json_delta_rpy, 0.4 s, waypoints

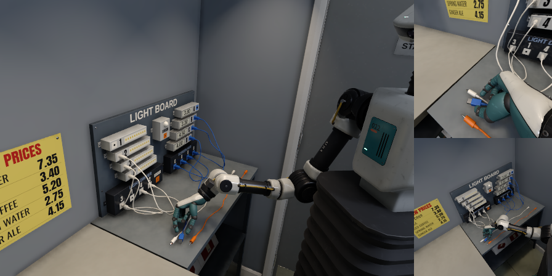R 563 -189 30, 18 56 -81, 94 -34 -2, 12, tips 15 27 125, 15 66 126, 7 43 74, -10 40 66, -21 39 60. Base. Camera 631 581 701, -16 -91 -38, -99 15 6

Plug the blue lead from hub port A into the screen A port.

{"arm": {"position": {"x": 2.1, "y": 2.7, "z": -9.0}, "rotation": {"roll": -0.1, "pitch": 0.0, "yaw": 0.0}, "thumb": {"thumb_x": 0.0, "thumb_y": -0.6, "thumb_z": 0.0}, "index": {"index_x": -0.1, "index_y": 0.5, "index_z": 0.1}, "middle": {"middle_x": 0.0, "middle_y": 0.0, "middle_z": 0.1}, "ring": {"ring_x": 0.0, "ring_y": 0.0, "ring_z": 0.1}, "little": {"little_x": 0.2, "little_y": 0.2, "little_z": 0.5}}, "base": {"forward": 0.0, "left": 0.1, "turn_left": 0.0}}
